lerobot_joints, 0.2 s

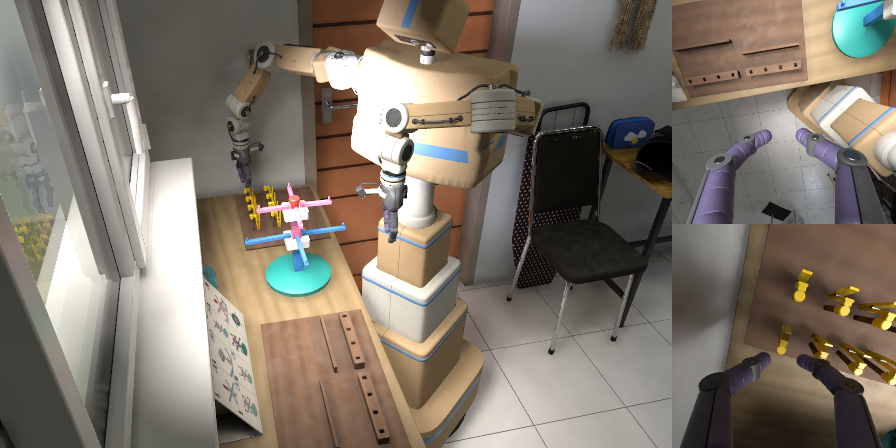R joints 71 92 -130 76 -31 13 14, 117 -671 107, 0 0 -100, 39 92 0, 29, tips 0 -24 146, 0 23 146. L joints 114 12 -108 105 -71 19 -133, 356 119 350, 0 0 -100, -72 -70 0, 27, tips 0 22 146, 0 -22 147. Torso joints 599. Base. Camera 1355 735 1177, -65 -51 -57, -62 79 -1
{"right_j1.pos": 71.2, "right_j2.pos": 92.5, "right_j3.pos": -130.1, "right_j4.pos": 76.2, "right_j5.pos": -31.3, "right_j6.pos": 12.5, "right_j7.pos": 13.6, "right_grip.pos": 23, "right_thumb_x.pos": 0.0, "right_thumb_y.pos": -23.5, "right_thumb_z.pos": 146.0, "right_index_x.pos": 0.0, "right_index_y.pos": 22.6, "right_index_z.pos": 146.1, "left_j1.pos": 114.4, "left_j2.pos": 12.0, "left_j3.pos": -108.1, "left_j4.pos": 105.4, "left_j5.pos": -70.9, "left_j6.pos": 19.0, "left_j7.pos": -133.0, "left_grip.pos": 22, "left_thumb_x.pos": 0.0, "left_thumb_y.pos": 21.8, "left_thumb_z.pos": 146.0, "left_index_x.pos": 0.0, "left_index_y.pos": -22.0, "left_index_z.pos": 147.0, "t1.pos": 598.6, "forward.pos": 0.0, "left.pos": 0.0, "turn_left.pos": 0.0}

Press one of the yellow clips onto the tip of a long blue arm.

{"right_j1.pos": 71.2, "right_j2.pos": 92.4, "right_j3.pos": -130.1, "right_j4.pos": 76.2, "right_j5.pos": -31.3, "right_j6.pos": 12.5, "right_j7.pos": 13.7, "right_grip.pos": 23, "right_thumb_x.pos": 0.0, "right_thumb_y.pos": -23.7, "right_thumb_z.pos": 146.1, "right_index_x.pos": 0.0, "right_index_y.pos": 22.9, "right_index_z.pos": 146.2, "left_j1.pos": 114.4, "left_j2.pos": 12.0, "left_j3.pos": -108.1, "left_j4.pos": 105.4, "left_j5.pos": -70.9, "left_j6.pos": 19.0, "left_j7.pos": -133.1, "left_grip.pos": 22, "left_thumb_x.pos": 0.0, "left_thumb_y.pos": 22.3, "left_thumb_z.pos": 145.7, "left_index_x.pos": 0.0, "left_index_y.pos": -21.9, "left_index_z.pos": 147.0, "t1.pos": 598.6, "forward.pos": 0.0, "left.pos": 0.0, "turn_left.pos": 0.0}
